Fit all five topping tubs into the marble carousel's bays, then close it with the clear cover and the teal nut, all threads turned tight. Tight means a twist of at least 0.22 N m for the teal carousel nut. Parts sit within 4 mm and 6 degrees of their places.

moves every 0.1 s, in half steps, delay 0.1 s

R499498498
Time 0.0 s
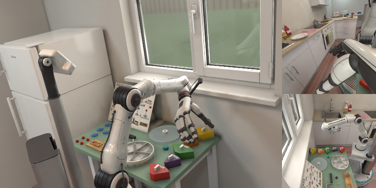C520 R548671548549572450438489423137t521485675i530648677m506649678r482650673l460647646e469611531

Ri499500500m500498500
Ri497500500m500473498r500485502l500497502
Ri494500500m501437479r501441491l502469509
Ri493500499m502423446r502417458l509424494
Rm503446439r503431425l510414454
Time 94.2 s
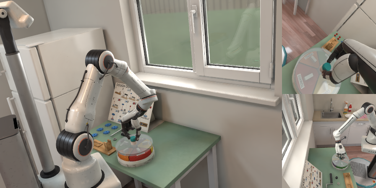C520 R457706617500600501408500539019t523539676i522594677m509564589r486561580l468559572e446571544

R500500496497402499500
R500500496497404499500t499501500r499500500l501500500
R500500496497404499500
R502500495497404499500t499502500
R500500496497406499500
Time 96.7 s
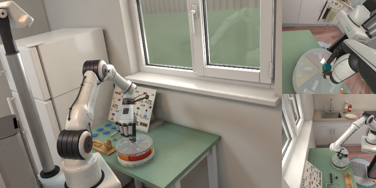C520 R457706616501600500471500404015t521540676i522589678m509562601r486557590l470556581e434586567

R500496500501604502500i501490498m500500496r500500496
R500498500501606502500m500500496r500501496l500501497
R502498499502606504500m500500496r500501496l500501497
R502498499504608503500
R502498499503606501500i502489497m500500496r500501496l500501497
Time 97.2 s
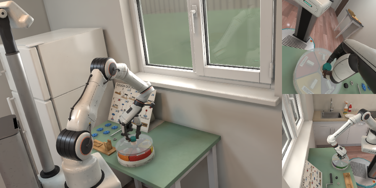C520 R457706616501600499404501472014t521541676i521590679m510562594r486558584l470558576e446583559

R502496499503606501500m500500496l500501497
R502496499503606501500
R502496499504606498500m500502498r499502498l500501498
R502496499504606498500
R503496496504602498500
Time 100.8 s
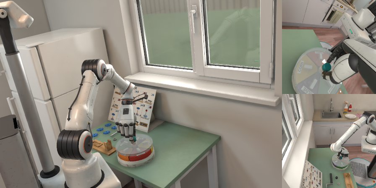C520 R457706616499600501491501400020t521537677i521595678m509562605r486558593l470555585e433585566

R501496497498486496500
hold
hold
hold
hold
R501500497500502500500t500506500i500495500
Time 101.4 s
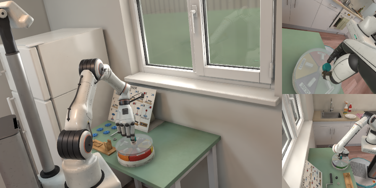C520 R457706616500600500503500400020t521537677i521595678m509562605r486557593l470555585e430584566

hold
R501498497500504500500t500501500i500495500
R500498496500504500500i500495500
R500500496500506500500t501506498i500497499l500500499
R499498498500512500500t501511497i500495498m500500497r500500497l500500497
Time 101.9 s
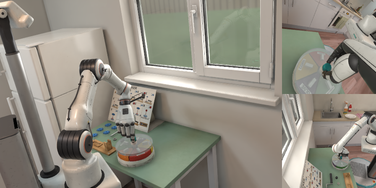C520 R457706616500600500500500400017t521538677i522590678m509562605r486557593l470555585e431585566

R499498498500526500500t502515497i501492498m500499495r500500496l501500496
R499498498500544500500m500500495r500500496l501501496
R500498496500568500500i501491498m500500495r500500496l501501496
R500500496501588502500t501512497m500500496r500500496l501501496
R501500497501598502500m500500496r500501496
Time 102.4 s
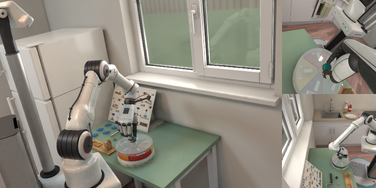C520 R457706616501600500457500409015t521541677i521590678m509562599r486557588l470556579e436587566

R501498497501598502500m500500496r500501496l500501497
R499498498503598501500m500500496r500501496l500501497
R499498498503598501500m500500496r499501496l500501497
R499498498503598501500m500500496l500501497
R501498497504598503500m500501496r499502498
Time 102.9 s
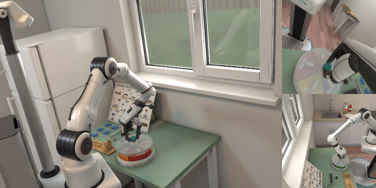C520 R457706616501600499402501481014t521541677i521591678m510562593r486558582l470558574e446582558

R502498499503598501500
R502498499503596501500
R502498499504598498500m500501499r500502499l500501499
R501498497504598498500
R500496500504596498500
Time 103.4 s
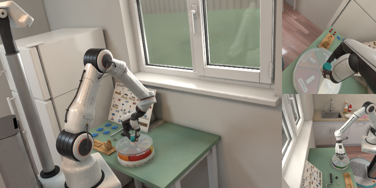C520 R457706617500600499427500568015t522541677i521591678m510564589r486561580l469559572e445569542

R502496499502592499500
R502498499501582497500
R502498499503570496500
R501496497501554497500
R501498497501540497500
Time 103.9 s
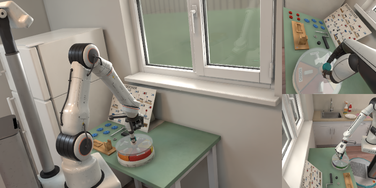C520 R457706616499600500497500600015t522541677i521591678m510564589r486561580l469560572e434560532

R502498499501530497500
R504498498499520498500
R502498499499510498500
hold
Rt499511498i502490497
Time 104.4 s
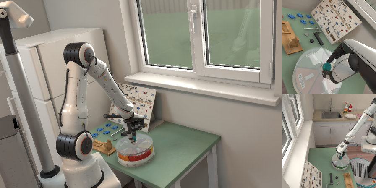C520 R457706616500600500519500598015t522541677i521591678m510564589r486561580l469560572e429558530

hold
R501498497500500500500
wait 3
Rt498508498i501491498
Rt499503499i500496499
R502498499502498499500t500499500i500501500
Rt500499500i500501500
Rt500499500i500502500
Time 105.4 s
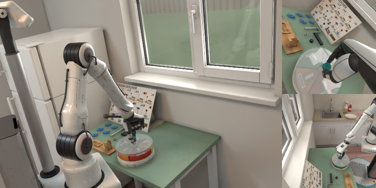C520 R457706616501600500519500598017t522541677i522593678m510564589r486561580l469560572e429558530

Rt500498500i500502500
Rt500497500i500502500
Rt500498500i500501500
Rm500499505r501499502l499499502
R499498498500496500500t499500500m499499508r500500505l500497508
R499498498500492500500m499499508r500498505l500498505
R502498499500482500500m499501506r499497509l502498507
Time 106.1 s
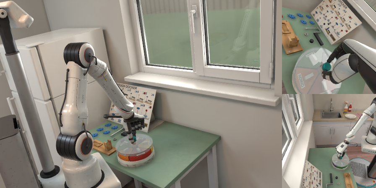C520 R457706616501600500517499599020t522538677i522595678m509563593r486560582l468558575e430558530

R502498499500470500500m500502505l502499505
R500498500501456502500m500500503r500501505l501499505
R499500498501444502500m500500503r500500503
R499500498500428500500m500500503l500500502
R499498498500412500500m500500503
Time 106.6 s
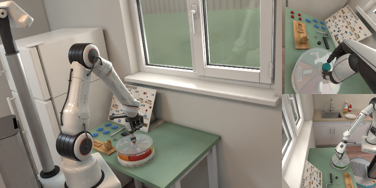C520 R457706617501600501483499599021t521537677i522596678m509563601r486559592l469556583e435560532

R500500496499404503500r500499501
R500500496497400504500m500499502
R500500496496398502500
R498500496498400501500m500499502
R498500496499400503500
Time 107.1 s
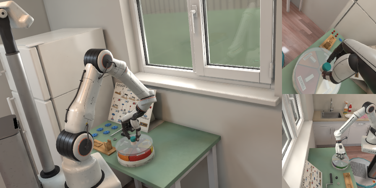C520 R457706616501600501412501547020t521538677i522596678m509562604r486557593l469556585e446571544

R499498498499400503500
R499498498498398501500
R497500499497400499500
R497500499497400499500
R497500499497400499500
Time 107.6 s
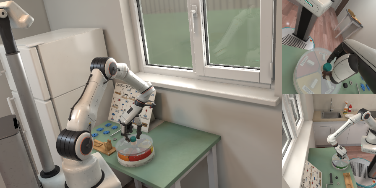C520 R458706616500600501412501453020t521538677i522596678m509562605r486557593l469556585e445584560

R497498499500398500500
R496498500500400500500
R495498498499412498500
R495498498499430498500
R496496500499458498500
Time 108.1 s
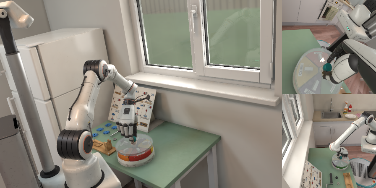C520 R458707616500600501484501401020t521537677i522596678m509562605r486557593l469556585e434586566

hold
hold
hold
hold
Rt500503500i499498500
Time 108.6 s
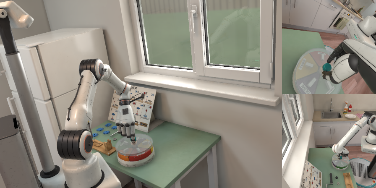C520 R457706616500600500502500400020t521538677i522596678m509562605r486557593l469556585e430585566

R498500496502502499500t500507500i500494500
R499500498502504499500i500494500
R500498496500506500500t500501500i500494500
R500498496500506500500t500504499i500497499
R501498497500510500500t501509498i501494498m500500498r500500499l501500498
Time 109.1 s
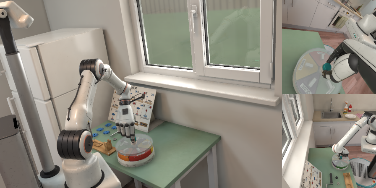C520 R457706616501600501499501400016t521539678i522591679m509562605r486557593l469556585e431584566

R499498498500526500500t501514496i501491497m500499495r500500496l501501496
R499500498501546502500i501490497r500500496
R500498496501570502500t502513497m500500495r500500496l501501496
R498498496501588502500t502512497m500500495r500500496l501501497
R499498498501596502500r500501496l501501497
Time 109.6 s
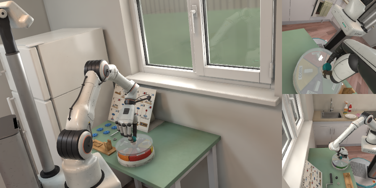C520 R457706616501600501456501410014t520541677i522590678m509562599r486557588l470557580e436587566

R499498498501598502500m500500496r500501496l500501497
R499498498501598502500t503512497m500500496r500501496l500501497
R499496498501598502500
R501496497504598503500m500500496r500501496l500501497
R502498499504598503500
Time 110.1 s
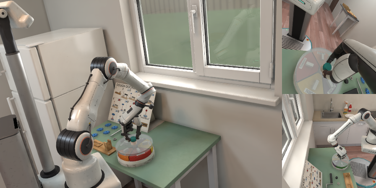C520 R457707616501600499402501482014t521541677i522590678m509561593r486558583l470559575e446582558

R502496499503596501500m500501497r499502498l500501498
R500496500502598499500
R501496497504598498500m500502498r499502499l500500499
R501496497504596498500
R502496499504598498500
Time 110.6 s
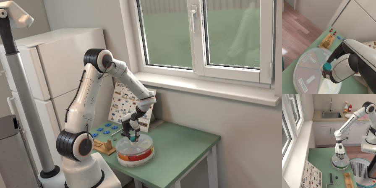C520 R457707616500600499427501568014t522541677i522590678m510563589r485560580l469560572e445569542

R502496499504594498500
R501496497503582496500
R501496497501570497500
R501496497501554497500
R501496497501542497500
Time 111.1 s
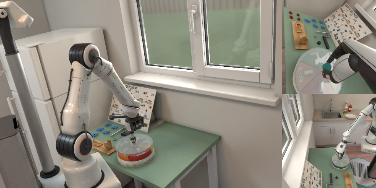C520 R457707617499600500497500600015t522541677i522590678m510564589r485560580l469560572e434560532

R501496497501530497500
R503496496499520498500
R501496497499510498500
R501498497
hold
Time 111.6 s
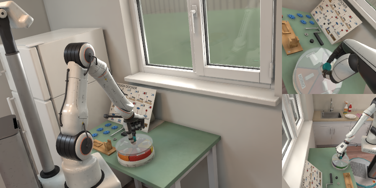C520 R457707616500600500519500598015t522541677i522590678m510564589r485560580l469560572e430558530

Rt499512498r500501499
Rt500509498i501492498
Rt500503499i500497499r500500499
R501498497500498500500t500499500i500501500r500499500
R502498499500494500500t500498500i500501500
R502498499500490500500t500498500i500501500
R501498497502480499500t500498500i500502500
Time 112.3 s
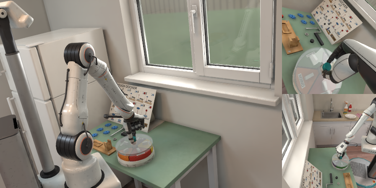C520 R457707616500600500516500599017t523540677i522592678m510564589r486560579l469560572e430558530

R499498498502468499500
R499498498500454500500
R499500498498440501500i500501500m500499505r500499502l501498503
R499500498499424503500t499500500r500500504
R498500496499410503500m500500503r500500505l501497504
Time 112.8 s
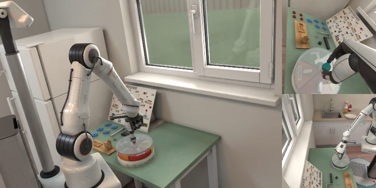C520 R458706617501600501480500598020t523538677i522594678m510563590r486560580l469559573e435560532

R500500496499402503500m500500503r500500504l501498503
R500500496499400503500l500500502
R499500494498400501500m499500503r500499503l501500502
R499500494498398501500m499500503l500500502
R500500496496400502500r500501504l500500502
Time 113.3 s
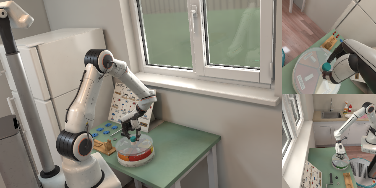C520 R457706617501600501410501543020t522538677i522595678m509563595r486559586l469557578e446571545

R498502496496400502500m500500503r500500503l500500502
R498502496497400499500m500500503r500500503l501500502
R498500496497398499500m500500503r500500503l501500502
R499498498497400499500m500500503r500499502l501500502
R499500498497398499500m500500503r500499502l500500503
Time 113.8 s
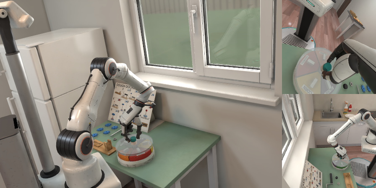C520 R457706616500600501413501451020t522538677i522595678m509562600r486559591l470556581e445584560

R498500496499400498500m500500503
R496498497499402498500m500500503r500499501
R496498497498414496500m500500503r500499501l501499501
R497498499498436496500
R497496499499464498500
